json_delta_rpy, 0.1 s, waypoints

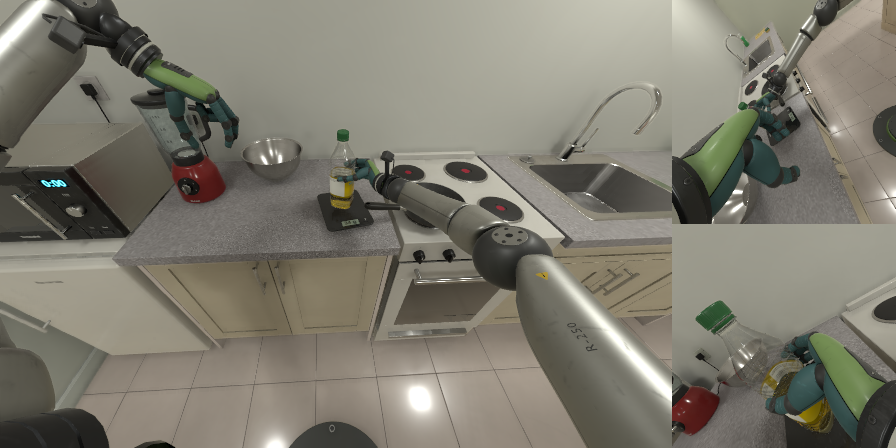R 797 144 159, 10 96 -27, 99 -7 9, 66, tips 14 3 124, 21 84 125, 4 84 126, -13 82 122, -27 82 109. L 510 368 360, -1 0 -100, -41 91 0, 50, tips 15 -14 125, 23 -79 126, 6 -79 125, -10 -40 66, -22 -39 59. Camera 131 19 547, 71 17 -68, 23 -97 0

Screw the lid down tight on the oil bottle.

{"right": {"position": {"x": 0.1, "y": -0.9, "z": 0.1}, "grip": 0.74, "thumb": {"thumb_x": 0.1, "thumb_y": -1.8, "thumb_z": -0.1}, "index": {"index_x": 0.0, "index_y": 3.5, "index_z": 0.1}, "middle": {"middle_x": 0.0, "middle_y": 3.1, "middle_z": 0.1}, "ring": {"ring_x": -0.1, "ring_y": 3.0, "ring_z": 0.1}, "little": {"little_x": 0.0, "little_y": 3.6, "little_z": 0.0}}, "left": {"position": {"x": -0.5, "y": 0.2, "z": 0.1}, "rotation": {"roll": 0.0, "pitch": -0.1, "yaw": -0.4}, "grip": 0.53, "thumb": {"thumb_x": 0.2, "thumb_y": 0.0, "thumb_z": 0.0}, "index": {"index_x": 0.2, "index_y": -0.4, "index_z": 0.0}, "middle": {"middle_x": -0.1, "middle_y": -0.4, "middle_z": 0.2}, "ring": {"ring_x": 0.0, "ring_y": -0.1, "ring_z": 0.1}, "little": {"little_x": 0.4, "little_y": -0.5, "little_z": -0.4}}}
